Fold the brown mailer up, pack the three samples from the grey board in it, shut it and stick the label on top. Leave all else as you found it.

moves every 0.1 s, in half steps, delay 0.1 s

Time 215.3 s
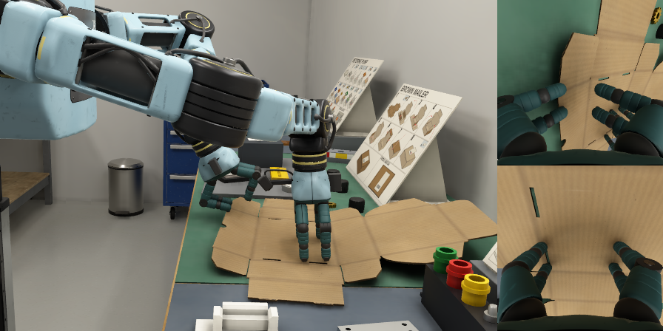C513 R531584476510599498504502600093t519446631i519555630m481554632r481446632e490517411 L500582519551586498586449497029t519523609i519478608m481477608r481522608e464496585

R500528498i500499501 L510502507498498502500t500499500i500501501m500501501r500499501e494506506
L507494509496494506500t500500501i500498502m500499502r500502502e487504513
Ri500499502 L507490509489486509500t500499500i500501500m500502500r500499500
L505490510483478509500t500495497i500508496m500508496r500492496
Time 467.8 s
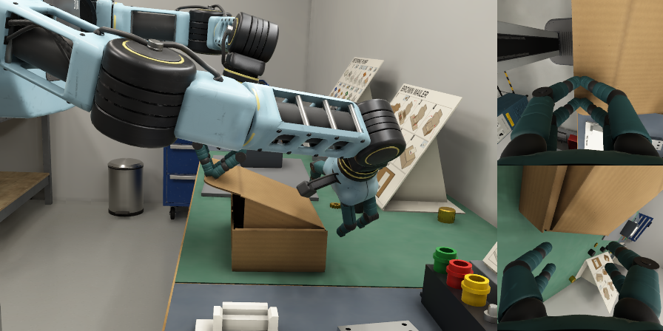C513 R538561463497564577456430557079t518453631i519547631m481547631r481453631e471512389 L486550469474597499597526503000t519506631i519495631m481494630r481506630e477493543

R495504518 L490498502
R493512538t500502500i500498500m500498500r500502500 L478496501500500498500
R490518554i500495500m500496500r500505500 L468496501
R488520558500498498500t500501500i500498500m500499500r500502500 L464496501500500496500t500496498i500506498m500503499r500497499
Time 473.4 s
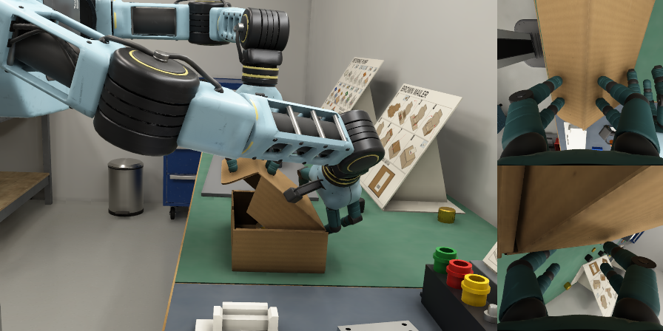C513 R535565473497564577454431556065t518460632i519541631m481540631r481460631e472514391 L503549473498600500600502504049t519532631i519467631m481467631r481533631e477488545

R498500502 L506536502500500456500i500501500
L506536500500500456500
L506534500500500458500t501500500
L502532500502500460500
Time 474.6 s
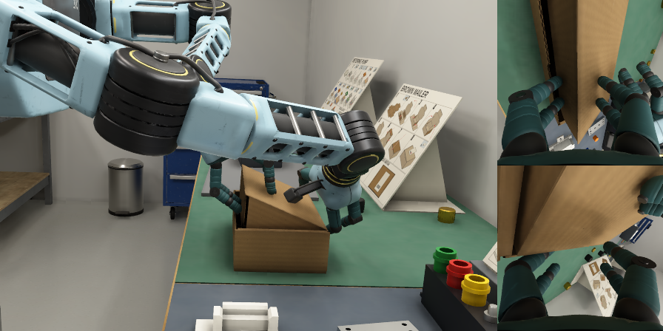C513 R535566473497564577454431556065t519459631i519541631m481540631r481460631e472514392 L503562473552585502585448503048t519532631i519468631m481468631r481533631e477490544

L500500502
hold
L498502502500500506500m500501500
L494504500499500520500
Rt500501501 L490506500499500534500m500500501
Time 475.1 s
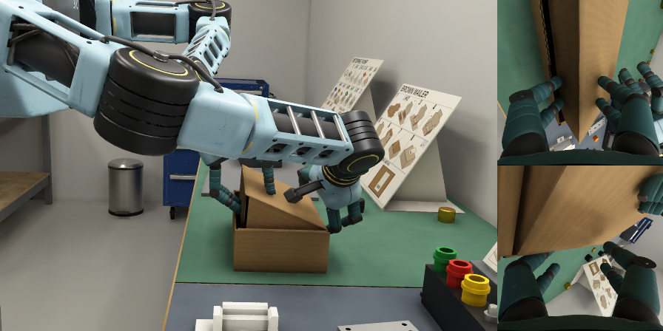C513 R535565473497564577454431556065t519459631i519541631m481540631r481460631e472514392 L503562473552586502586448503048t519532631i519468631m481468631r481533631e477490544

L488508500498498542500
L488508500498498546500t499499500i500501500m500501500
L488510500496500548500r500498501
L488510500496500548500i500499500m500500499
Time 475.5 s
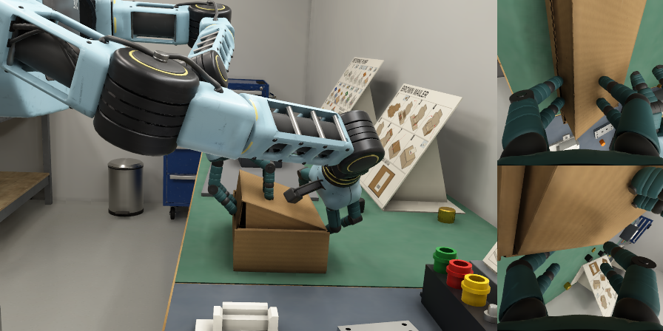C513 R535566473497564577454431556065t519460632i519541631m481540631r481460631e472514391 L501564473532595502595468504049t519534631i519468631m481468632r481534631e477492546

L490512500496500550500t500498500
L492514500496500548500m500499500r500497500
Rt500499500 L492516500498500546500
L494514498497502538500t500497499
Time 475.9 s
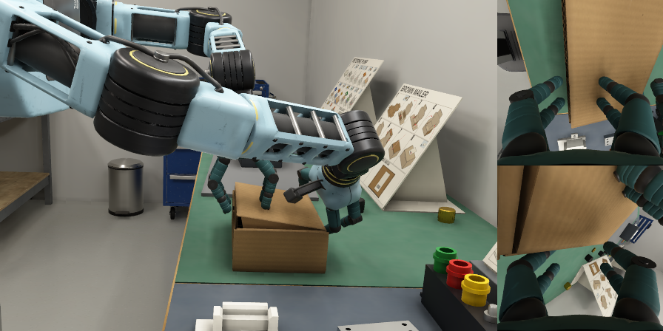C513 R535566473497564577454431556065t519460632i519541631m481540631r481460631e472514391 L500566473507600500600493504049t518533631i519468631m481468631r481534632e477496545

L494510500r500496500
R502492494 L496498500t500499500
R513480482 L496480502500500504500t500501501
R517462463 L496460506
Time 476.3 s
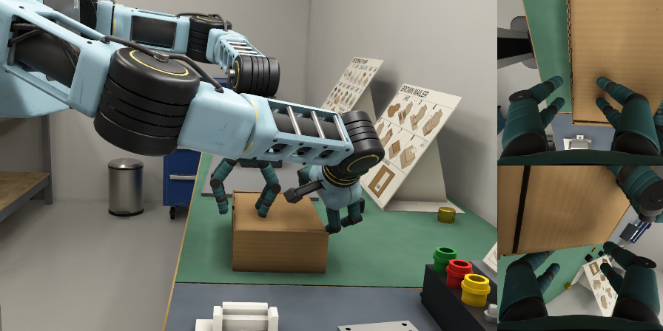C513 R535565473497564577454431556065t519459632i519541631m481540631r481460631e472514391 L499567473494600499600506503047t518531631i519468631m481467631r481532631e477497544

R514442440 L498440512t500501500r500500499
R507424422 L497422520r500501500e501456520
R499410410 L495408528r500502500
R495420420 L495416530
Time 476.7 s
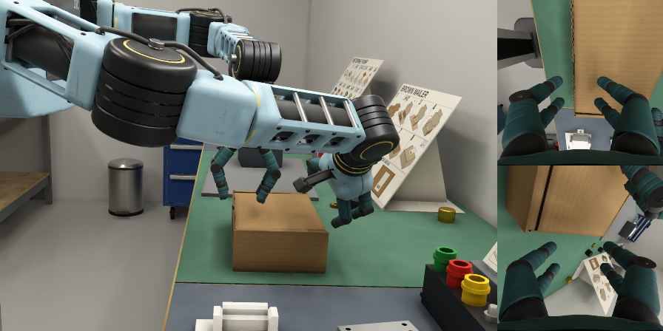C513 R538558465498564577454431556065t519459632i519541631m481540631r481460631e471511387 L499559474494600499600506504048t518532631i519468631m481467631r481531631e477494546

R494446448 L495444522
R495474476
hold
hold
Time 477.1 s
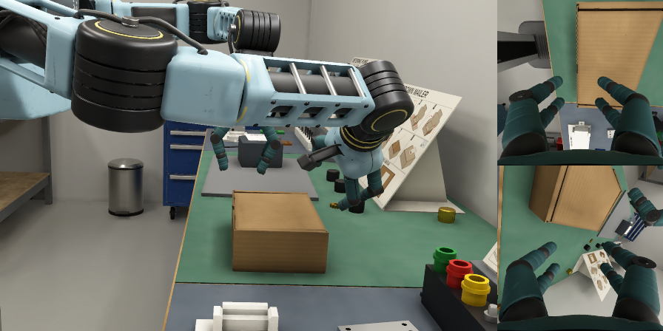C513 R537548455498564577454431556065t519459632i519541631m481540631r481460631e469507381 L498549477494600499600506504048t518532631i519468631m481467631r481532631e476488550

hold
hold
hold
hold
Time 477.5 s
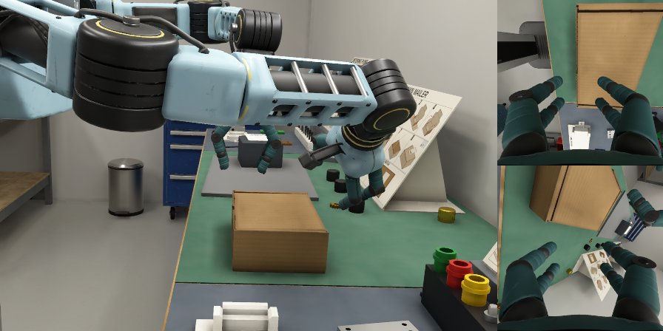C513 R537548454497564577454431556065t519459632i519541631m481540631r481460631e469507381 L499549478493600500600507504048t518532631i519468631m481467631r481532631e476488550

hold
R498500504
hold
R496498504
R496498502
L498498502
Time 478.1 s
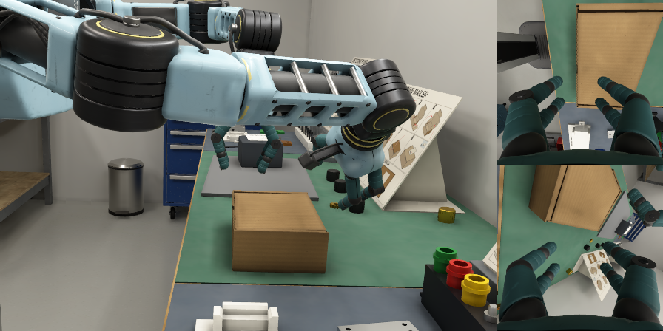C513 R537548455497564577454431556065t519459632i519541631m481540631r481460631e469507381 L499549478493600500600507504048t518532631i519468631m481467631r481532631e476488550

hold
B501504501
B502511503
B504519505
B506527507
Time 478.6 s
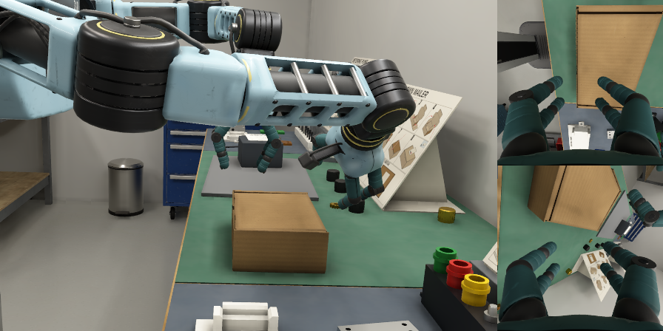C513 R537548456497564577454431556065t519459632i519541631m481540631r481460631e469507383 L499549479493600500600507504048t518532631i519468631m481467631r481532631e476488552

B507535509
B508542511
B509548512
B511554514
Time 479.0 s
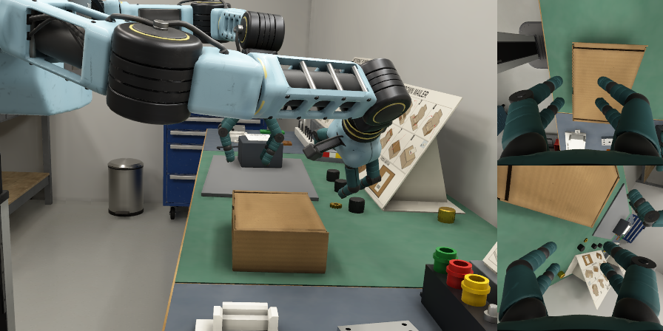C513 R541548477495564577452431554065t519459632i519541631m481540631r481460631e475507404 L501549499493600499600507507048t518532631i519468631m481467631r481532631e476488574

B512560515
B513565517
B513568518
B514571519
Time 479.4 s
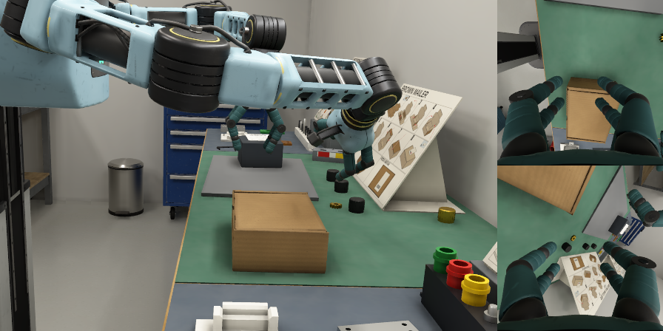C513 R544548508492564576450431552065t519459632i519541631m481540631r481460631e482507434 L504549528493600499599507511048t518532631i519468631m481467631r481532631e476488603

B514573519
B514575519
B514575519
B514574519
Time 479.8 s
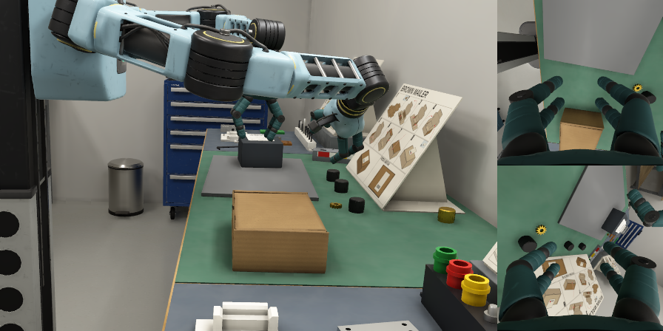C513 R546548542488564576447431550065t519459632i519541631m481540631r481460631e487507460 L505549560493600499599507516048t518532631i519468631m481467631r481532631e474488629

B514572519
B514570518
B513567517
B512563516
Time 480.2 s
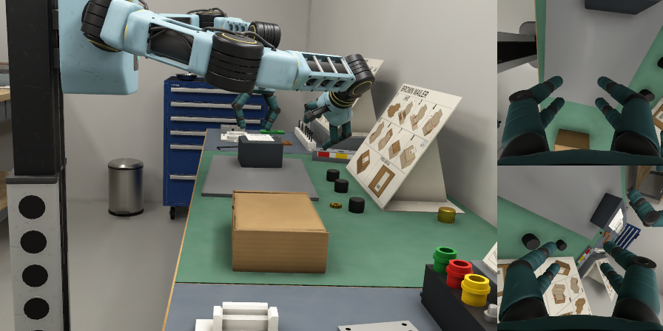C513 R547548581484564575445431547065t519459632i519541631m481540631r481460631e492507495 L505549596494600498598507521048t518532631i519468631m481467631r481532631e470488663

B511558515
B511552513
B509546512
B508539510
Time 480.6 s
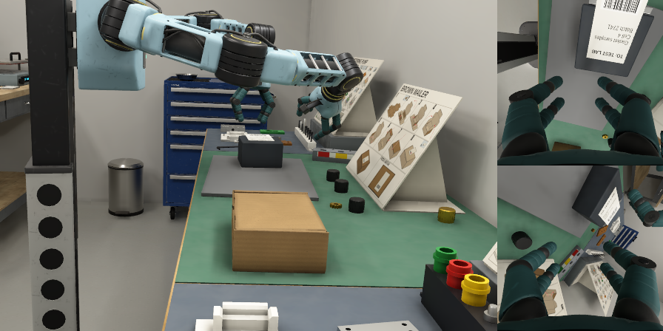C513 R546548615480564574442431545065t519459632i519541631m481540631r481460631e495507529 L503549629494600498596507526048t518532631i519468631m481467631r481532631e465488696

B506532508
B505524506
B503516504
B502508502
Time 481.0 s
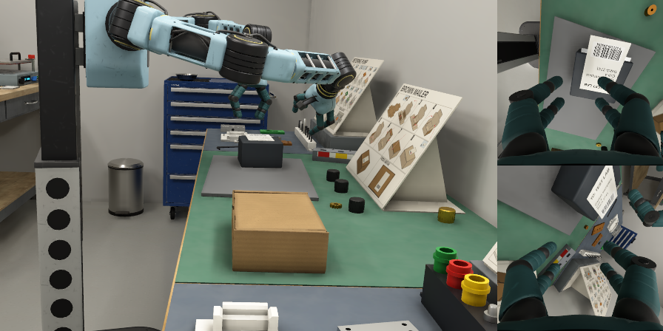C513 R544548631479564573442431543065t519459632i519541631m481540631r481460631e496507542 L502549644494600498596507528048t518532631i519468631m481467631r481532631e462488708

hold
hold
hold
hold
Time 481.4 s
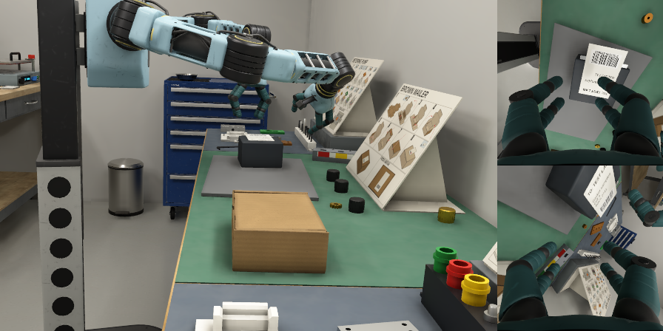C513 R545548631479564574441431543065t519459632i519541631m481540631r481460631e496507543 L502549644494600498596507528048t518532631i519468631m481467631r481532631e462488709

hold
L498504514497512491500t500498500i500502500m500502500r500497500
L500508521493522481500t500491500i500508500m500509500r500492500
L502512530491532474500t500494499i500509498m500509498r500491498
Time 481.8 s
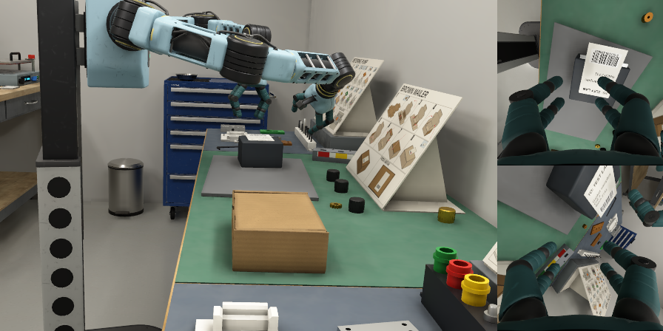C513 R545548631479564574442431543065t519459632i519541631m481540631r481460631e496507543 L502549645494600498596506527048t518532631i519468631m481468631r481532631e462488709

L502514534490536470500t500496500i500504500m500504500r500496500
L502514536490538470500t500495500i500505500m500505500r500495500
L502514536490538470500
L502514534490538470500i500504500m500504500r500496500
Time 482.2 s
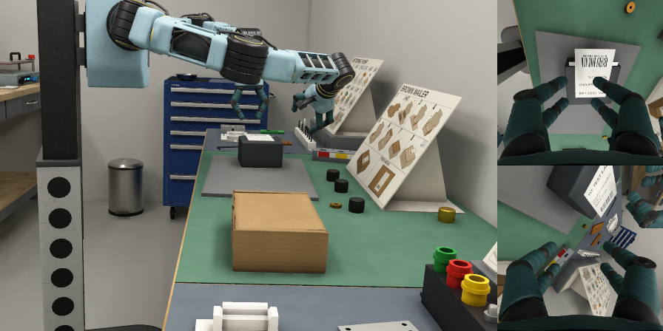C513 R545548631479564574442431543065t519459632i519541631m481540631r481460631e496507543 L503551650510599491599490506031t518523631i519476631m481476631r481524631e455489720

L503514532490536470500t500492498i500512497m500512497r500488497
L502514534490536470500t500499500i500501500m500501500r500499500
L502514534490536470500i500499501
L502516534490536470500t500503501
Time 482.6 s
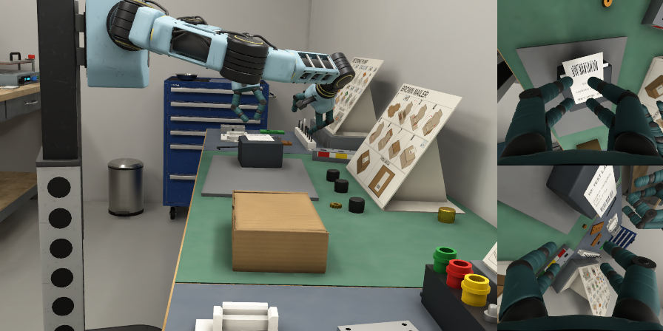C513 R545548631479564574442431543065t519459632i519541631m481540631r481460631e496507543 L504553654522596484596476490018t518518630i519483630m481483630r481517630e450491727

L504516535490538470500m500498501
L504516535490538470500i500499500
L504516535490538470500
L504514535490536470500
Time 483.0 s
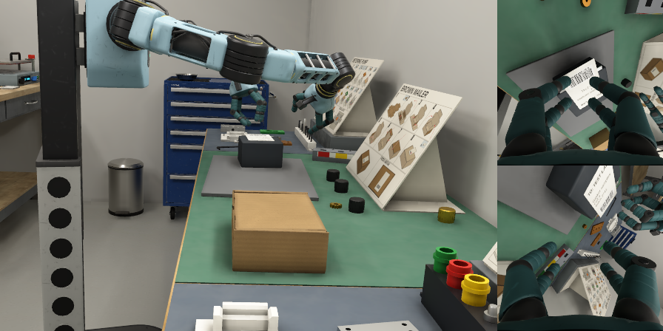C513 R544548631479564574442431543065t519459632i519541631m481540631r481460631e496507543 L505556660534589471586458470025t518520631i519479631m481479631r481520631e438495736

L504516535490536470500
L504516535490536470500
L504516535488536469500
L504516535488538469500
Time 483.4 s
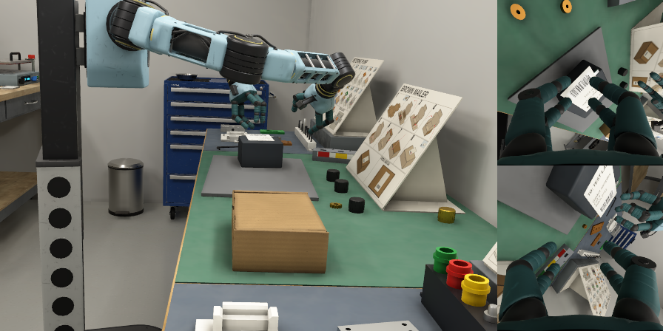C513 R544548632479564574442431543065t519459632i519541631m481540631r481460631e496507543 L507558665541581459570443457025t518520631i519479631m481479631r481521631e429498741

L504516535490538470500
L504516535490538470500
L507514533490534470500
L505510524492524477500
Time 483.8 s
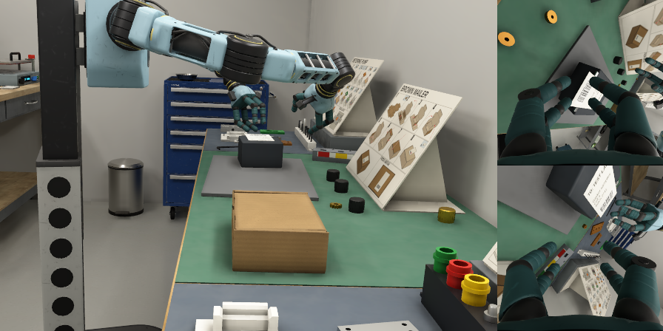C513 R544548632479564574441431543065t519459632i519541631m481540631r481460631e496507543 L508561670543572445550430448025t518520631i519479631m481479631r481521631e423501743

hold
hold
hold
hold
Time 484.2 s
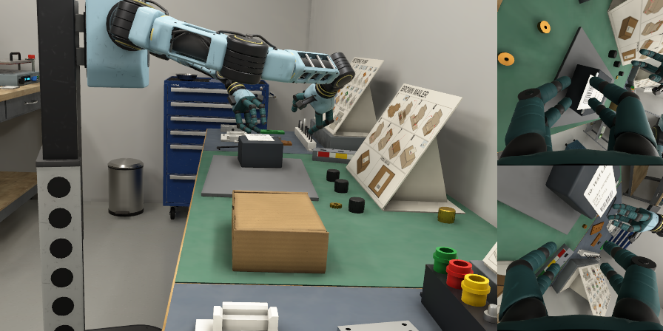C513 R544548632479564574441431543065t519459632i519541631m481540631r481460631e496507543 L508562673544567440540425447025t518520631i519479631m481479631r481521631e421503744

hold
L505508485e518496495
L508516471
L514518460
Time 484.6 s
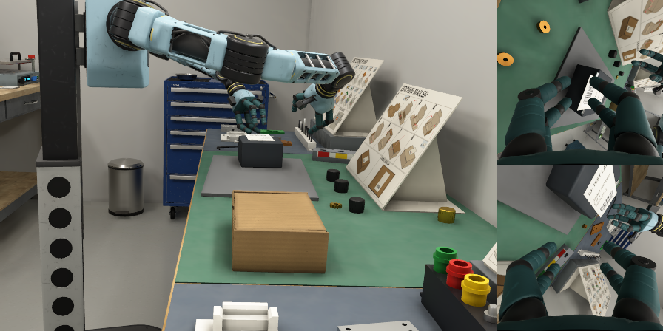C513 R544548632479564574441431543065t519459632i519541631m481540631r481460631e496507543 L509563671544566440540425447025t518520631i519479631m481479631r481521631e423502743

L514514458
L514508458
L511504464
L506502473
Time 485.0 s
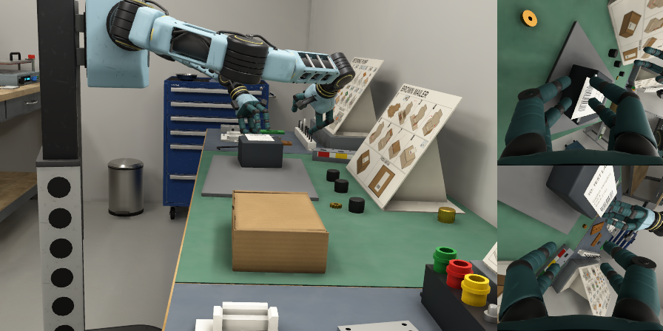C513 R545548632479564574442431543065t519459632i519541631m481540631r481460631e496507543 L511565666544567440540425447025t518520631i519479631m481479631r481521631e427503741

hold
hold
Lt500495500i500505500m500505500r500495500
L498498499
